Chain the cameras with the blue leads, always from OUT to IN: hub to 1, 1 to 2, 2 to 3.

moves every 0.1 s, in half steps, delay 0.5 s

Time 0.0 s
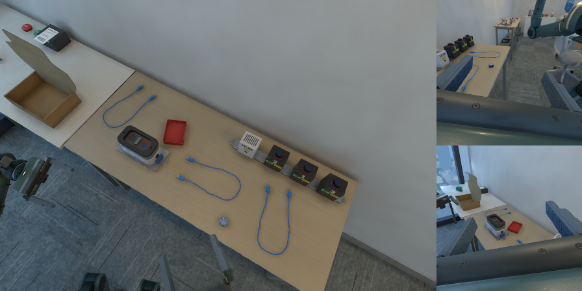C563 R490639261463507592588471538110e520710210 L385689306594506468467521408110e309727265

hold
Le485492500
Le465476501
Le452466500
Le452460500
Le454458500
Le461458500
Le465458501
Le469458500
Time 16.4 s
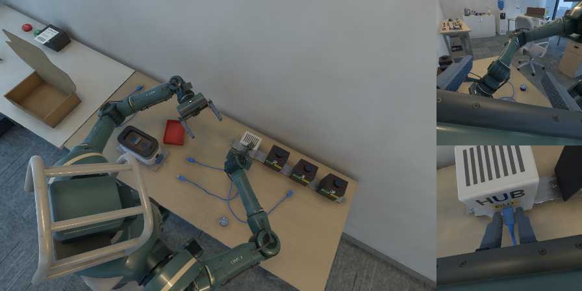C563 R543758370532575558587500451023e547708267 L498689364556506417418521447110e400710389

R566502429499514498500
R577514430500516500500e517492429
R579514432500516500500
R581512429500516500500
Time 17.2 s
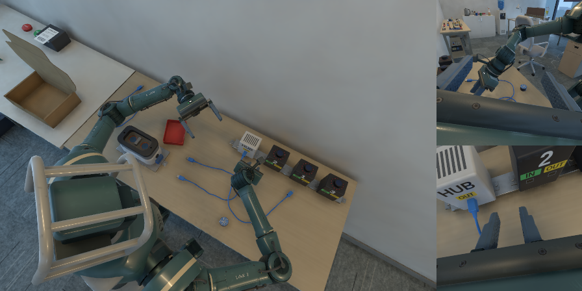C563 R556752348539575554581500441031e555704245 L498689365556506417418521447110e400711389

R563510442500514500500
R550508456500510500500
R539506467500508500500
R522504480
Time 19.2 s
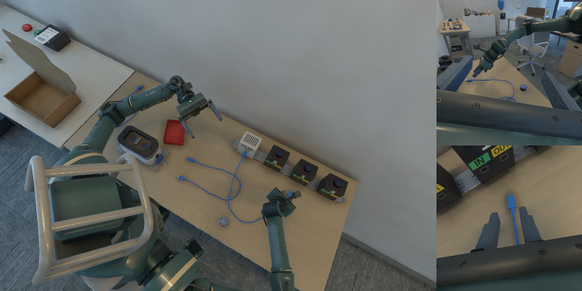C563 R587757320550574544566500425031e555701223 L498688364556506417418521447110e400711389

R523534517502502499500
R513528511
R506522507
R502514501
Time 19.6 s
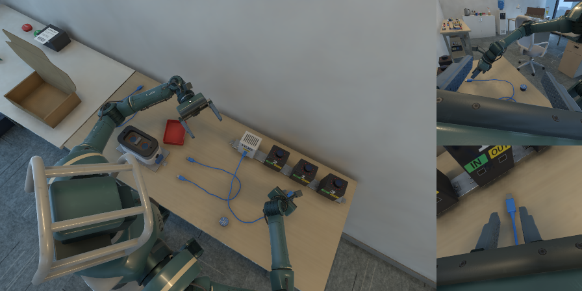C563 R590761323551574544565500424031e555704227 L498689364556506417418521447110e400711389

hold
R500504500500500500468
hold
hold
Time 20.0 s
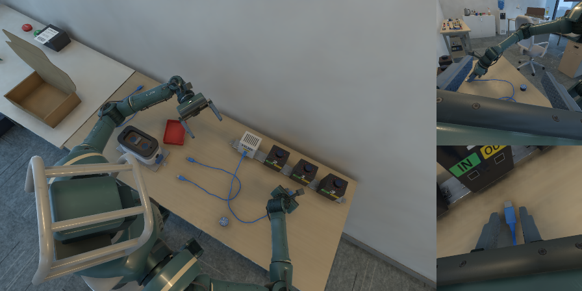C563 R594768326551574544565500424031e554707231 L498689365556506417418521447110e400711389

hold
hold
hold
hold
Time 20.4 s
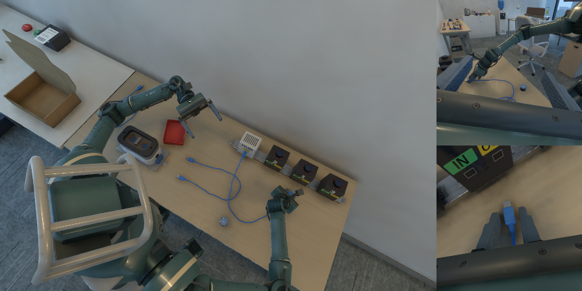C563 R595768326552573544565500424021e554707231 L498688364556506417418521447110e400711389

hold
R496482499
R491458496499496502500e506472484
R490440494500488500500
R488444493500476500500
R487458497500466500500
R491470504500464500500
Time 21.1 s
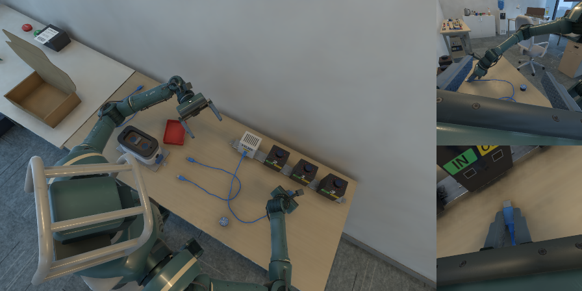C563 R595768326552573544565500424014e554707230 L498688364556506417418521447110e400711389

R498488515500466500500
R507502525500472500500
R511514532502482499500
R514518531
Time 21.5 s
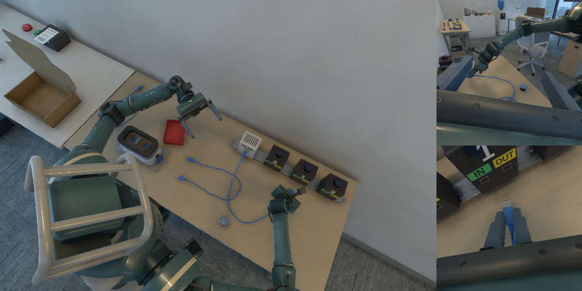C563 R592757325546574550573500432014e555700224 L498688365556506417418521447110e400711389

R509514518500498500500
hold
hold
hold
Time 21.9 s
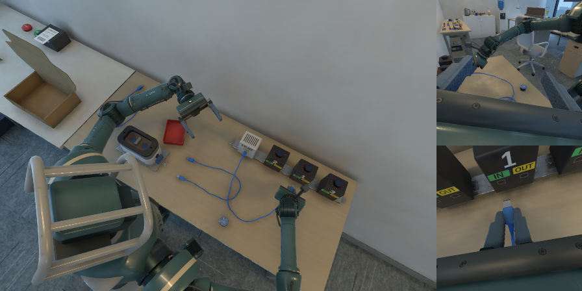C563 R593755328534574559587500450014e556699226 L498688364556506417418521447110e400711389

R507500511500502500500
R513502519
R512500522
R510500516
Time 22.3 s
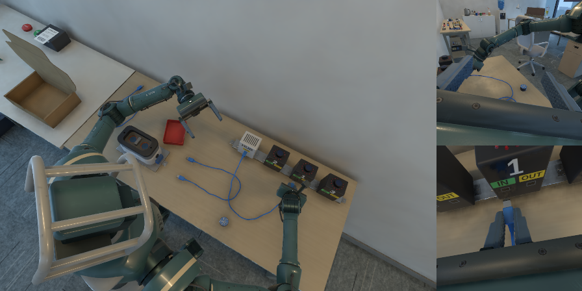C563 R594758332533573560588500452014e556700229 L498688364556506417418521447110e400711389

R508500516e503492520
R508500516e501496518
Re502498514
hold
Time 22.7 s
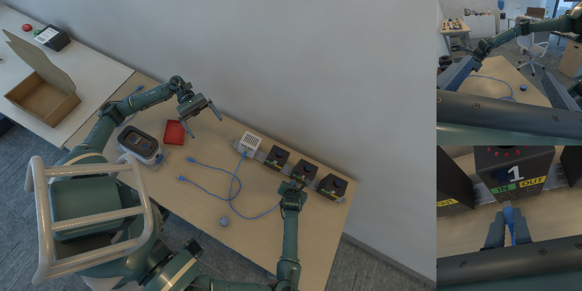C563 R596758335533573559587500451014e556701232 L498689365556506417418521447110e400711389

hold
hold
R508500514
R512500524
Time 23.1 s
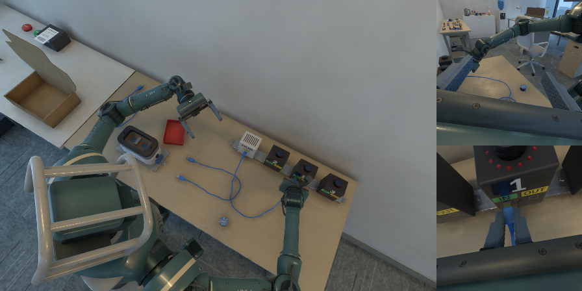C563 R597758337533573559587500451014e556700236 L498688364556506417418521447110e400710389

R516500529
R519502534
R516500529
R515500525
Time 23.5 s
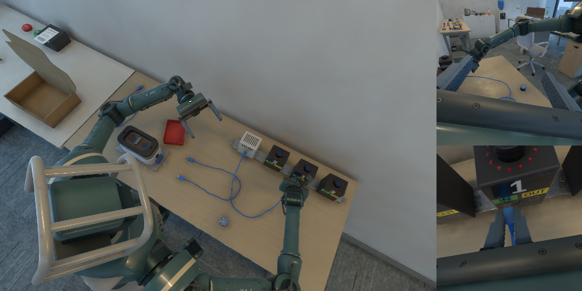C563 R598758338533574559587500451014e556700236 L498688364556506417418521447110e400711389

R508500514
R503500503
R499500498
R497500497
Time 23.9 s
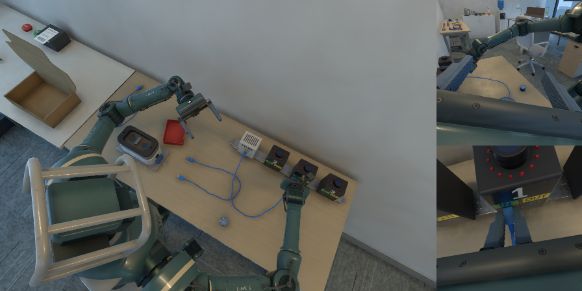C563 R599758339532575558587500451014e556700239 L497688364555507417418521447110e400711389

hold
hold
R497500497500500500510
R497500497500500500508
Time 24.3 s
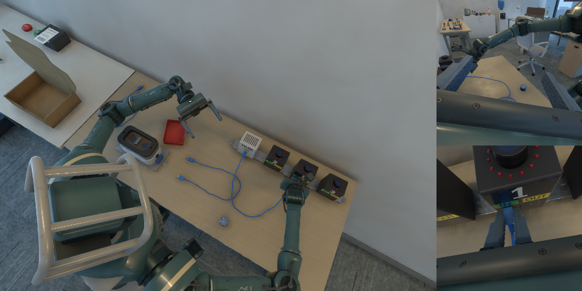C563 R599758339533574559587500451014e556700238 L498689365556506417418521447110e400711389

hold
hold
R499498498500500500507
R492484486
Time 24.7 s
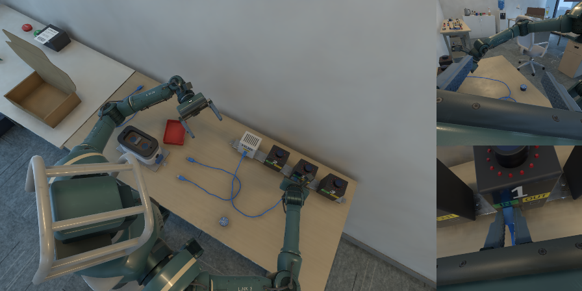C563 R598758339533573559587500451017e556700237 L498689365556506417418521447110e400711389

R483468475
R464462474500492500500
R444468484500480500500
R430484502500472500500
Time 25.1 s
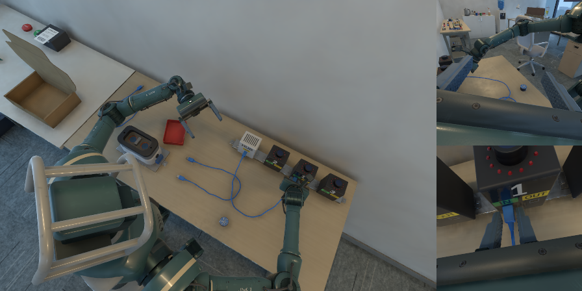C563 R598758338533573559587500451024e556700236 L498689365556506417418521447110e400711389

R424498518499466498500
R420506527498462499500
R420506527498462501500
R420506525500464500500e502498514
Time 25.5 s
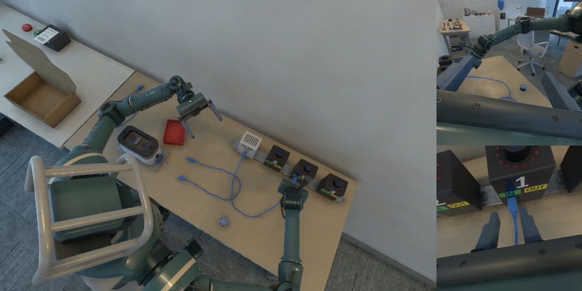C563 R591751333529573561590500457031e556697228 L498688364556506417418521447110e400711389

R419506523500464500500
R420506525500462500500
R420508525498462501500
R421506523498464501500
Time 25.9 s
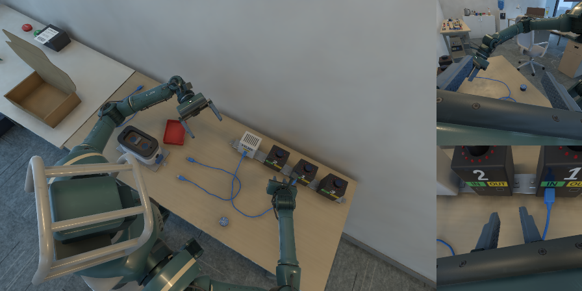C563 R574751338513574566598499481031e556697229 L498689365556506417418521447110e400711389

R421504521500464500500
R421506521500464500500
R421506523500462500500
R421506523500462500500
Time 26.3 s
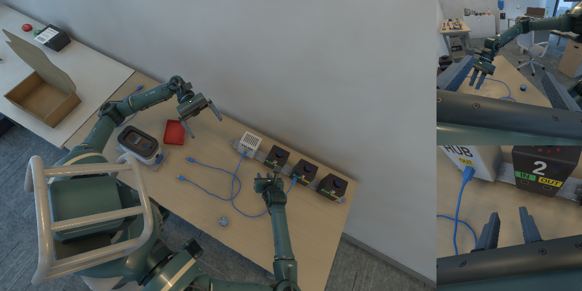C563 R559752343497574568600499505031e556697231 L498688364556506417418521447110e400710389

R423506520500464500500
R422506518498464501500
R422506518498464501500
R423506520500464500500
